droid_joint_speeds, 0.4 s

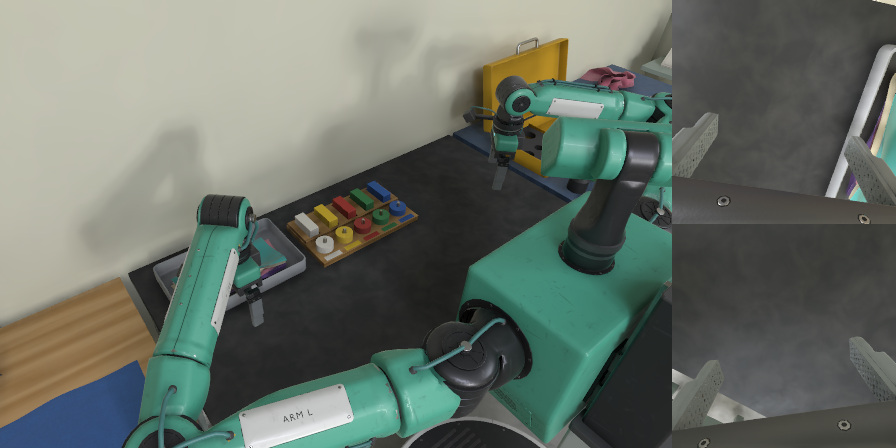R joints 109 69 -91 126 105 -99 13, 439 -317 1025, 1 0 -100, 70 -71 1, 109. L joints 98 76 -81 119 -80 103 -47, 460 400 1016, 0 -1 -100, 100 0 0, 110. Torso joints 556. Base. Camera -149 629 1748, 60 -45 -65, -60 -80 0

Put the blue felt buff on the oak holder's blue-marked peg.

done
